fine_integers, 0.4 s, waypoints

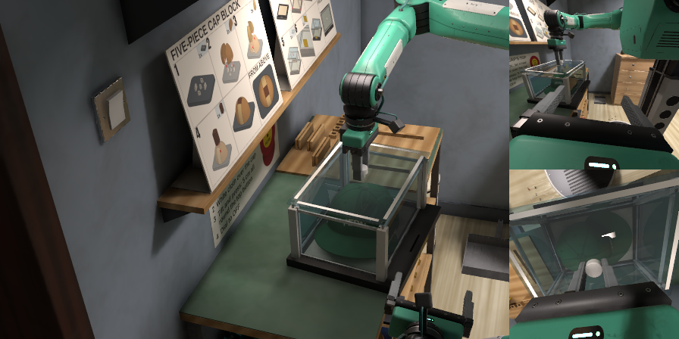R 502 -65 995, 0 0 -100, 17 99 0, 29. L 300 328 1014, -1 -100 -6, -99 1 -14, 110. Base. Camera 250 1222 1810, 32 -79 -52, -94 -32 -9
50170,-6521,99476,-2665,-31288,25,2917,29998,32797,101380,11737,-13638,12797,11000,0,0,0

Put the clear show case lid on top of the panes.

50193,-6544,98573,-2745,-31230,-15,1942,29999,32799,101385,11743,-13645,12791,11000,1,2,0
